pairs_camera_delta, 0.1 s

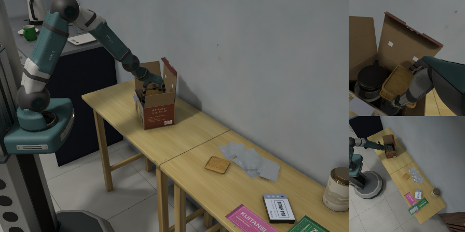R -98 -113 1592, -7 69 72, 95 -17 26, 58, tips 15 -3 124, 15 97 125, 6 44 64. Base. Camera 923, -1 -85 -53

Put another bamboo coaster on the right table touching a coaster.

position x=-9 y=-23 z=-42 rotation rx=+0.0 ry=+1.3 rz=+0.8 grip=-15 thumb thumb_x=+0 thumb_y=+15 thumb_z=+1 index index_x=+0 index_y=-15 index_z=+1 middle middle_x=+0 middle_y=+1 middle_z=-1 | base forward=+0 left=+0 turn_left=+0.0
